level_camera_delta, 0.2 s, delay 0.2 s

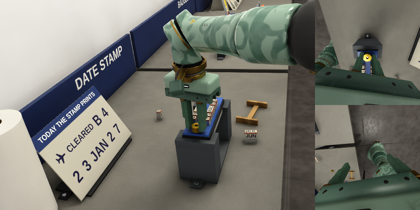R 551 172 1123, 1 100 0, 98 -1 -21, 110. L 33 386 612, 1 100 0, -82 1 58, 23. Base. Camera 535, -7 47 88, 99 14 0

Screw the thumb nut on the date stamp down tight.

R500500500 L501501500500526500490 B500500500
